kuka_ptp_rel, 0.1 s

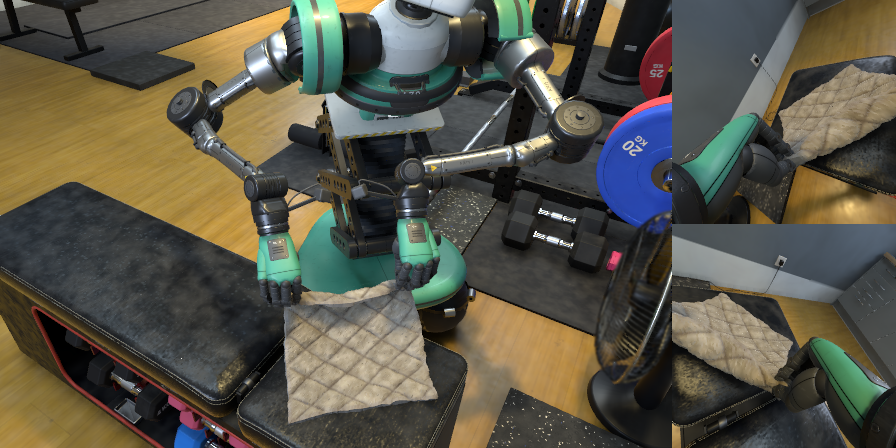R joints -7 56 10 128 37 -57 33, 477 -318 575, -1 7 -100, 100 -2 -1, 0, tips 16 31 124, 21 45 124, 4 42 123, -12 47 121, -28 49 109. L joints 92 12 -100 105 30 -84 101, 482 -102 575, -4 -7 -100, -100 3 3, 0, tips 16 -33 124, 21 -47 125, 4 -45 124, -13 -47 122, -28 -49 109. Torso joints 57. Camera 1169 -402 1268, -78 19 -59, 23 97 1

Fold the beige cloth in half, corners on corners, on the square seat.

R: PTP_REL {A1 -0.21, A2 -0.10, A3 0.12, A4 0.15, A5 -0.09, A6 -0.01, A7 0.01}
L: PTP_REL {A1 -0.07, A2 -0.07, A3 -0.02, A4 0.04, A5 -0.07, A6 -0.09, A7 0.07}
